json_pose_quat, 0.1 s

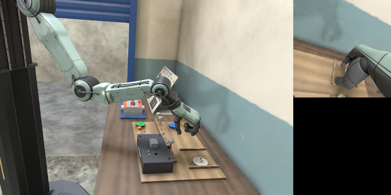R 763 47 915, 0 21 -98, 100 9 2, 24, tips 20 26 149, 20 86 150, 8 53 89, -13 49 80. Base. Camera 748 -782 1343, -20 92 -32, 97 23 7
{"arm": {"position": [0.763, 0.047, 0.915], "rotation": [0.072, -0.670, -0.734, -0.080], "gripper": 0.024, "thumb": [0.020, 0.026, 0.149], "index": [0.020, 0.086, 0.150], "middle": [0.008, 0.053, 0.089], "ring": [-0.013, 0.049, 0.080]}, "base": [0.000, 0.000, 0.000]}

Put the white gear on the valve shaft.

{"arm": {"position": [0.799, 0.014, 0.903], "rotation": [0.061, -0.673, -0.733, -0.080], "thumb": [0.019, 0.026, 0.149], "middle": [0.008, 0.053, 0.090], "ring": [-0.013, 0.049, 0.079]}}
